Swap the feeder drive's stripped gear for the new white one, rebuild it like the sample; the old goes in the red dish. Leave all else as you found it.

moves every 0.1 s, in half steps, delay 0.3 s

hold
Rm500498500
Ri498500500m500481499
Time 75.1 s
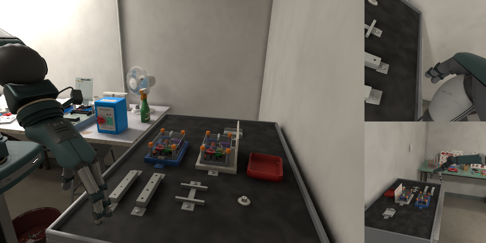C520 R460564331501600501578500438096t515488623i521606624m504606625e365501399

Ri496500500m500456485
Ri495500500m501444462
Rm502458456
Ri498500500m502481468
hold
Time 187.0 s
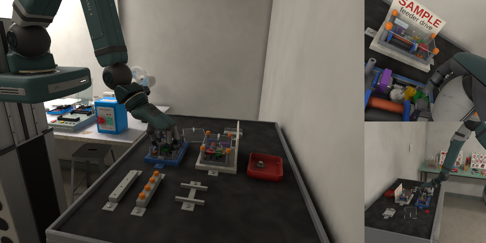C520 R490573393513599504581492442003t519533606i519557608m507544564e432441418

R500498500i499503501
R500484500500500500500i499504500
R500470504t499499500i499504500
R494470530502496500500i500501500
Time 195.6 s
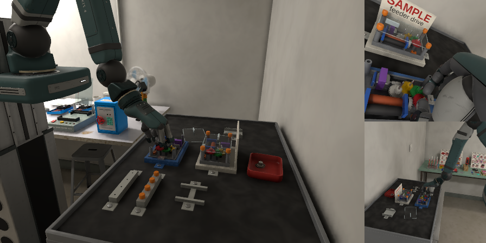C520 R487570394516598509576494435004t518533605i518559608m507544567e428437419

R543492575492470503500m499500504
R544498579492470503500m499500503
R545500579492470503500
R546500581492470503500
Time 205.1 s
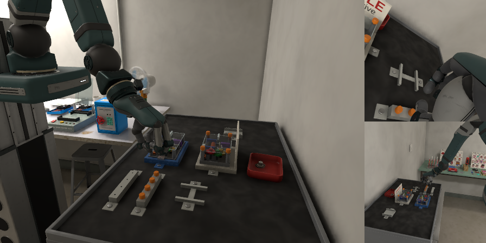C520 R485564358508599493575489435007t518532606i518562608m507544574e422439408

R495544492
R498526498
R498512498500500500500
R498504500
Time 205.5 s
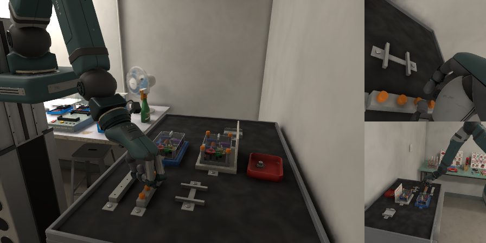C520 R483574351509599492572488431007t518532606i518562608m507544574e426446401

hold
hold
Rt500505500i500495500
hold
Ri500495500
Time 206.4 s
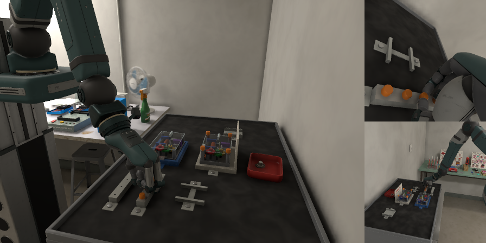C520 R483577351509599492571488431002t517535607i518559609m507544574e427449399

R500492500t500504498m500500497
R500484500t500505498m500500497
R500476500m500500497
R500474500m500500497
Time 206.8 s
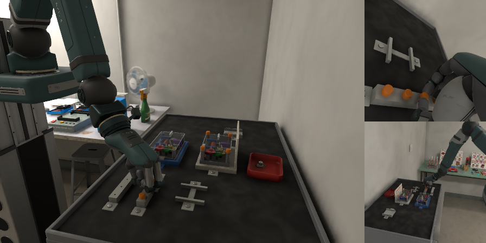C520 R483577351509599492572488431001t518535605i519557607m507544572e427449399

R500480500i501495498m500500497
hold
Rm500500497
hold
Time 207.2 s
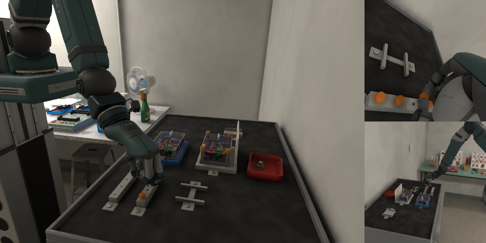C520 R483572351509599491571488431000t518535606i519557607m507544568e426446401

R500498500m500500497
R502482506
R505468516500496500500
R515468543500490500500
R525476570500486500500
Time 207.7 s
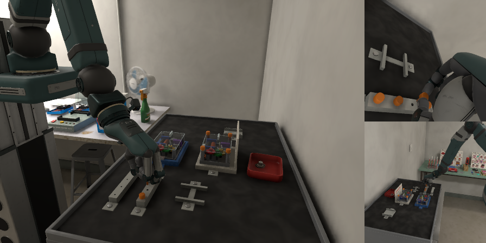C520 R483571351509599492572488431000t518535606i519557607m507544564e425445402

R532488588500482500500
R537496596500480500500
R536500594500480500500
R534502588502482500500
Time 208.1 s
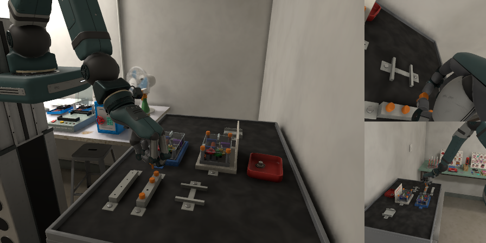C520 R487565362510599492577488437000t518535606i519557607m507544563e424439410

R527502570502484500500
R520504551500488500500
R512508527
R505514512
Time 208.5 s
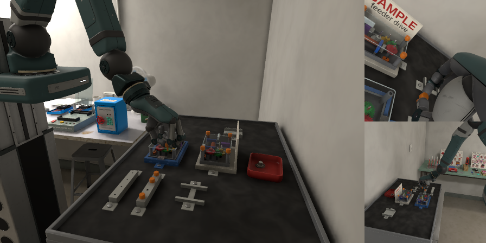C520 R493565379510599493584488448000t518535606i519557607m507544563e427438416

R502516504
R500514502
R500506500
R500502500
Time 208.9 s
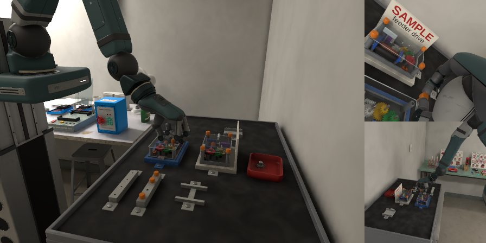C520 R496566386511599494587488452000t518535606i519557607m507544563e429439418

hold
hold
R500506500
R500512500
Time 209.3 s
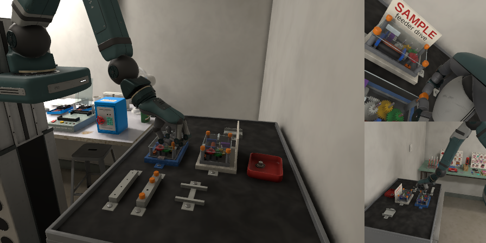C520 R496568386511599494587488452000t518535606i519557607m507544563e430440417

R500510500
hold
R500500500
hold
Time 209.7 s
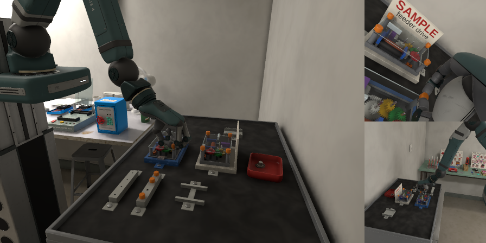C520 R496570386511599494587488452000t518535606i519557607m507544563e432441417

Rt501504498i500497499m500501500
Rt500501500i500499500
Rt500499500i500501500m500499500
Rt500496502i500503500m500499500
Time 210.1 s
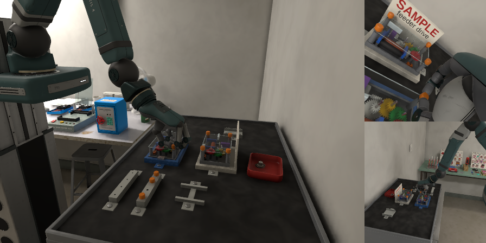C520 R496570386511599494587488452000t518535606i519557607m507544563e432441417

Rt500497501
hold
Rt500499499
Rt500499499
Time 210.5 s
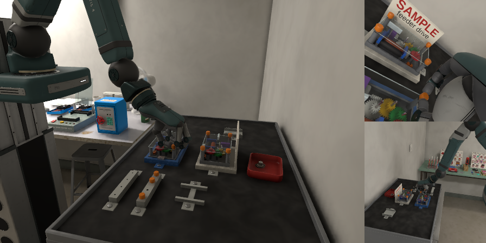C520 R496570386511599494587488452005t518533606i518560608m507544563e432441417

Rt500499499
Rt500500501i500501500m500500502
Rt500500501m500500506
R500498500i500501500m500500507
R500488500m500500506
R502480500
R508482495m499500503
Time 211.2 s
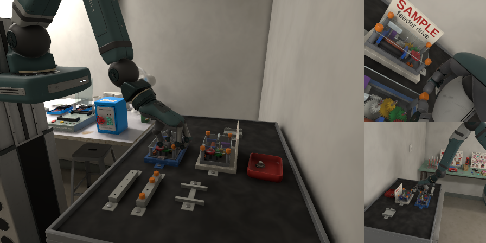C520 R496570386511599494587488452006t518532606i518561608m507543567e431441417

R516492493i499501500m499500503
R514506493
R504516498
R498518500
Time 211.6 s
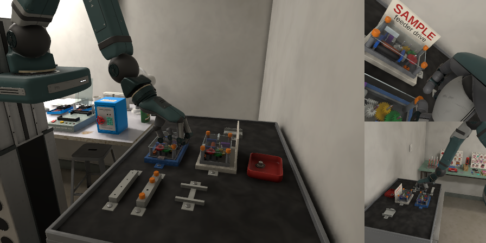C520 R497567385511599494587488452006t518532606i518561608m506543572e430439418

R498522500
R500522500t500498503
R502516500t500497504
R504506498t501496506
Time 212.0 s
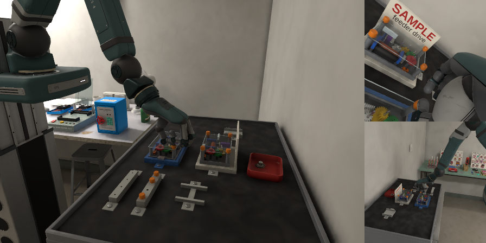C520 R498568385511599494587487452005t517534604i518562608m506543574e431441417

R504496498t501495506
R504490498t501495506
R502486498
R500488498
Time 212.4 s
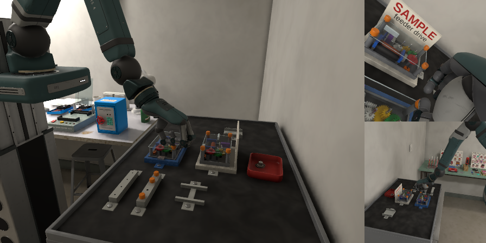C520 R498568385511599494587488452004t517534604i518562608m506543574e431441417

R500494500t500501499
Rt500502497
hold
R498500498t500502498
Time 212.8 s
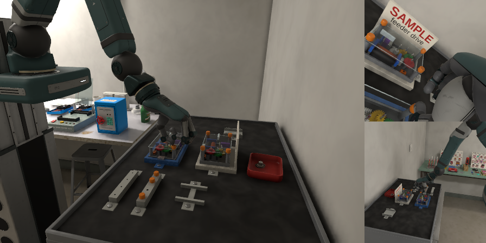C520 R499566384511599494587488452009t518529609i518563608m506543574e430439418

R493496486498502500500
R486494471498504502500
R475496452496506502500
R467498434494508502500
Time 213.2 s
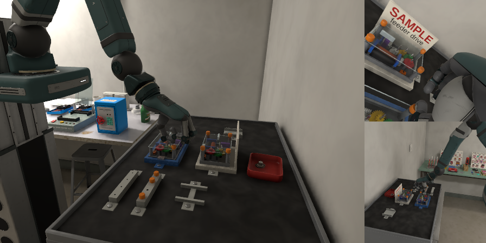C520 R499566384511599494587488452007t518531607i518563608m506543574e430439418

R461502423494510504500
R458506419494510504500
R463522428492508505500
R468540442494504504500
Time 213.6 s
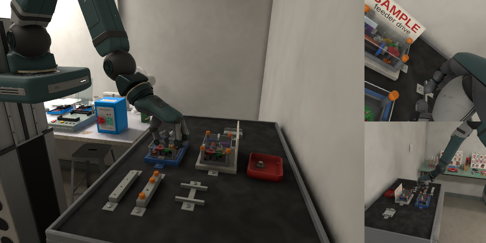C520 R494565375509599491585487449006t518532606i518563608m506543574e427439414

R481546463496502504500
R491542483496500502500
R496530494
R498520500
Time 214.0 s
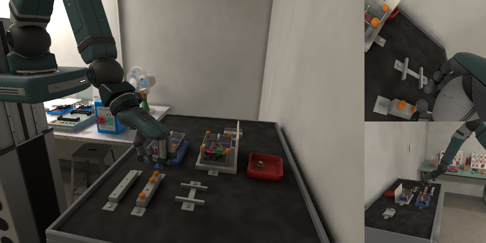C520 R486569360505599486582488444006t518532606i518563608m506543574e426443406

hold
R498502500
R498500500500500502500
hold
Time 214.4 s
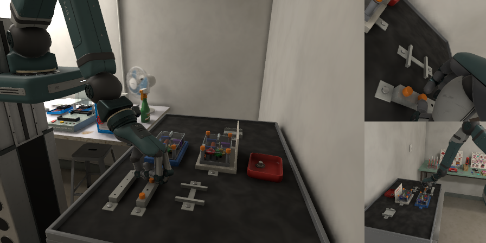C520 R485576357504599485582488445006t518532606i518563608m506543574e429448403

hold
Rt500504500i501495500
hold
Ri501495500
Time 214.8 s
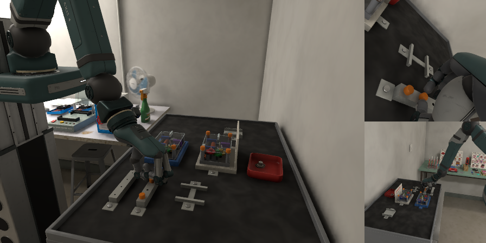C520 R485577357503599485583489445006t518532606i518563608m506543574e429448402

Rt500499500i500499500
Rt500500499i500498499
Rt500502498i500496498m500500497
Rt501504497i501495497
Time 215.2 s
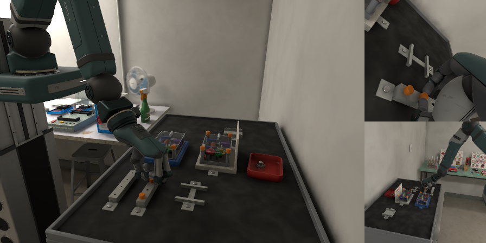C520 R485577357503599485583489445002t518534607i519559608m506543574e429448402

R500494500m500500497
R500484500t500505498i501495498m500500497
R500476500m500500497
R500472500m500500497
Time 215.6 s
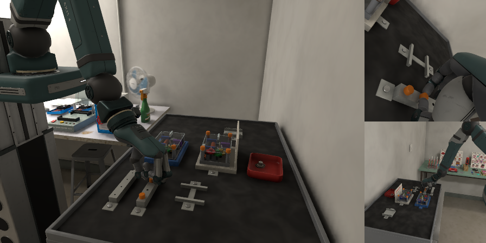C520 R485577357503599485583489445001t518535605i519557607m506543571e429448402

R500482500500500500500m500500497
Rt501506498i501495498m500500497
hold
Rm500500497
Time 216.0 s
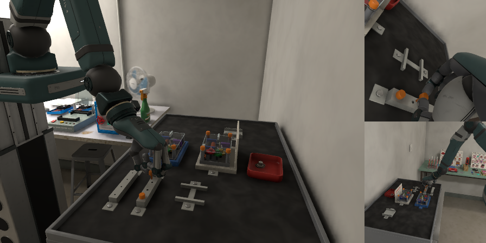C520 R485572357503599485583489445000t518535606i519557607m506543568e427444404

R500496500
R500482506
R501468516500498500500m500501499
R501466542500492500500
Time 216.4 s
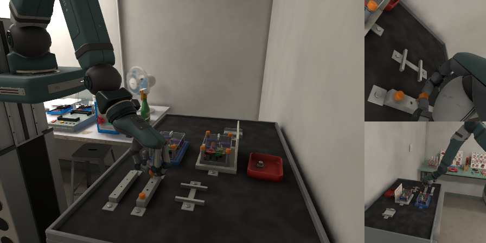C520 R485571357503599485583489445000t518535606i519557608m506544564e426444405

R501474572500488500500
R504486590500484500500
R505496600500482500500
R505502604500480500500
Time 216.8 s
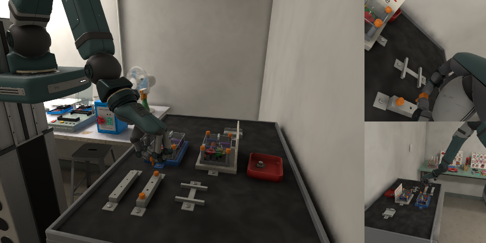C520 R485565366505599485585488449000t518535606i519557608m506544563e424438411

R507502606500478500500
R507500606502478502500
R505500604502478502500
R505500600502478500500
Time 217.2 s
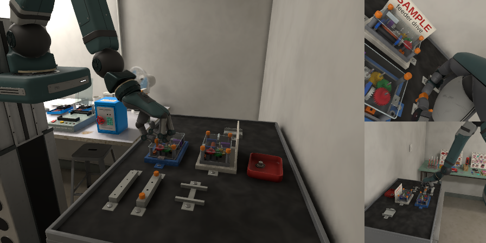C520 R486564388507599485592488463000t518535606i519557608m506544563e424434420

R506502590502480500500
R505504570502484500500
R503506550502488500500
R504508528
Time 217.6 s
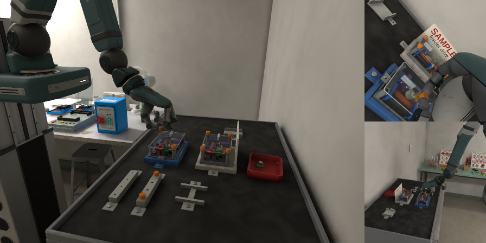C520 R486564406508599486596489476000t518535606i519557608m506544563e425433426

R503512512
R502514504
R500514502
R500508500
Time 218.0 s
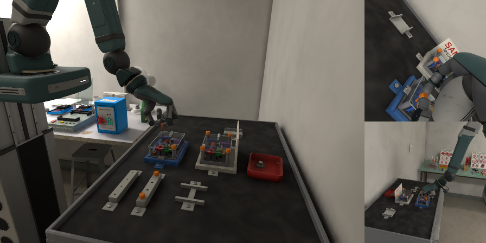C520 R487566415509599487598489483000t518535606i519557608m506544563e427433431

hold
hold
R500506500
R500512500
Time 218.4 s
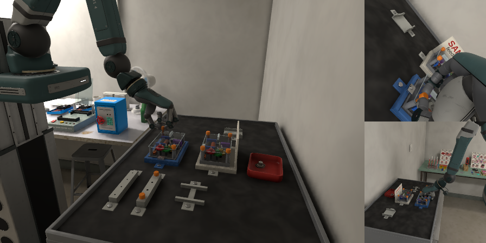C520 R487568415509599488598489483000t518535606i519557608m506544563e429434430

R500510498
hold
R500500500
hold
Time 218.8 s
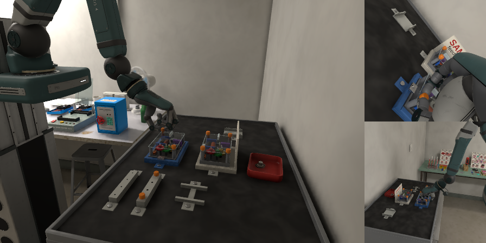C520 R487570415509599488598489483000t518535606i519557608m506544563e430435430

Rt501504499i500496498
Rt500501499i500498499
Rt500499500i500501500
Rt500497501i500503500
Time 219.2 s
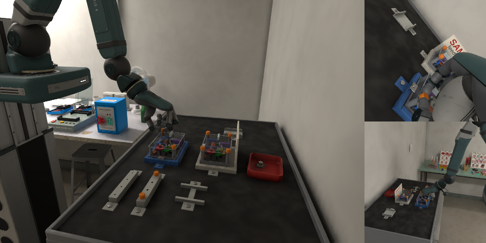C520 R487570415509599488598489483000t518535606i519557608m506544563e430436430

Rt500497500i500503500
hold
Ri500503500m500500502
Rm500499506
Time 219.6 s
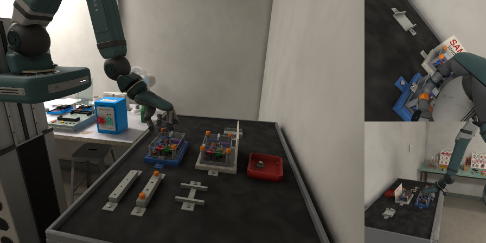C520 R487570415509599488598489483004t517533606i519559608m506544563e430436430

Ri499501500
Rm500500506
Rm500500506
Rm500500502
Rm500500502
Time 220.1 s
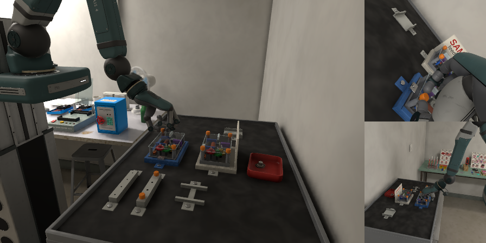C520 R487570415509599487598489483007t517531606i518562608m506543567e431436430

R500498500m500500502
R500490500
R502480500
R510482499
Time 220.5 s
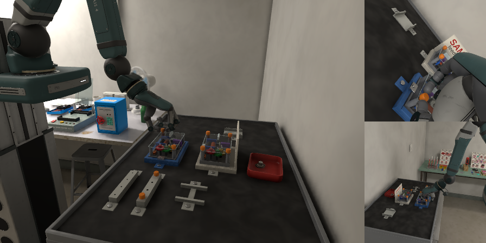C520 R487570415509599487598489483007t517531606i518562608m506543572e431436430

R516492497
R512506497
R502518500
R498520500
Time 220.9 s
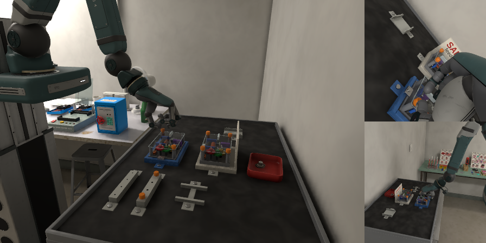C520 R489566414509599488598489483007t517531606i518562608m506543574e428434430

R498522500
Rt501498504
hold
R504504500t502496507
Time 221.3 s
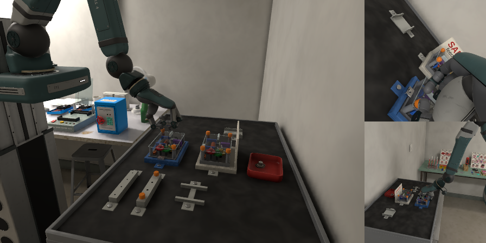C520 R489569415509599488598489483004t517534602i518562608m506543574e430435430

R506496498
R506488498t502495506
R504486500
R502490500
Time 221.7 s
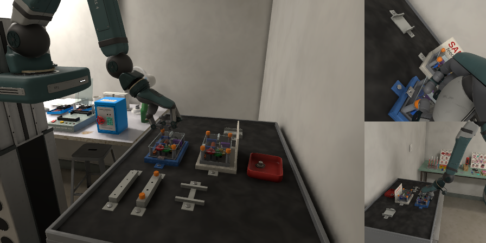C520 R489568415509599488598489483005t517533605i518562608m506543574e430435430

Rt500501498
Rt499503497
hold
R500498496
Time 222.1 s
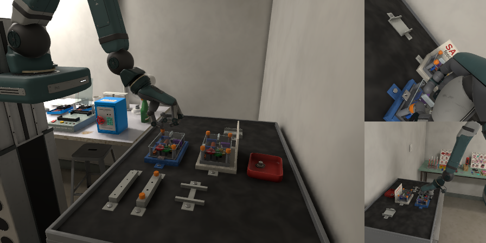C520 R490566414509599488598489483009t518529610i518562608m506543574e428433431

R499496480500506498500
R497494460502512498500
R495494434504522498500
R494496412506528498500
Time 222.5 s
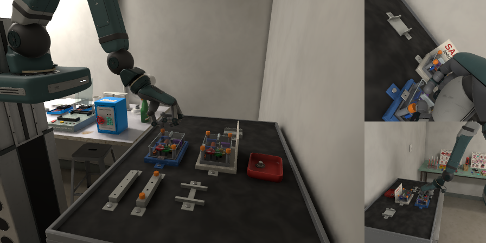C520 R490565413509599488597488481006t517532607i518562608m506543574e427433430

R491500396508532497500
R492500388508534497500
R490500386508534495500
R490504388506532496500
